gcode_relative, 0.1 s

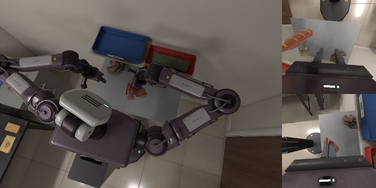R 353 -28 1202, 1 43 -90, 100 -2 0, 2. L 335 177 1133, 7 -25 -96, 1 97 -25, 38. Base. Camera 66 -163 2041, 27 8 -96, 27 -96 0

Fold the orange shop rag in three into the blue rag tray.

T1 G91 G1 X0.0 Y0.0 Z0.0 A0.0 B0.0 C0.0 S2.9
